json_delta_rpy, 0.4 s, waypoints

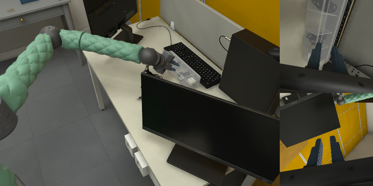R 558 47 245, 9 100 3, -99 9 11, 17. L 565 932 107, 53 56 -64, 44 47 77, 22. Camera 742 -66 951, -25 65 -72, 95 31 -5

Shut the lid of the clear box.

{"right": {"position": {"x": 0.6, "y": -0.3, "z": 0.2}, "grip": 0.52}, "left": {"position": {"x": -3.7, "y": -4.0, "z": 10.6}, "grip": 0.25}}
